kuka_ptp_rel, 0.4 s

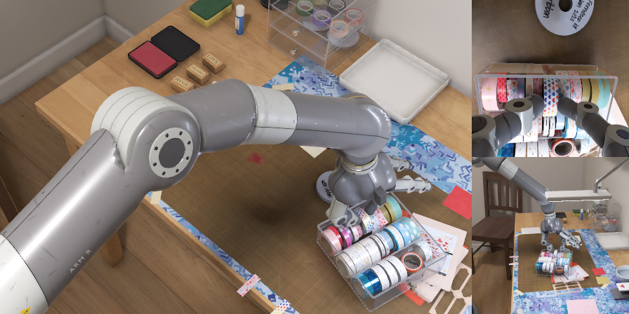R joints -51 68 -22 61 7 52 -13, 656 462 83, 18 4 -98, 86 48 18, 13, tips 0 -19 176, 30 123 158, 0 17 178, -30 124 157. Torso joints 802. Camera 394 -210 1170, 2 59 -80, 100 -3 1

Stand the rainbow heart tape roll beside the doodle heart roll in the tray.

PTP_REL {A1 -0.58, A2 -2.87, A3 -0.39, A4 1.55, A5 -0.99, A6 1.62, A7 -0.37}
GRIP(21.3)
SET_thumb({thumb_x 0.0, thumb_y -4.2, thumb_z -0.6})
SET_index({index_x 0.0, index_y -4.8, index_z 3.9})
SET_middle({middle_x 0.0, middle_y 7.4, middle_z 0.9})
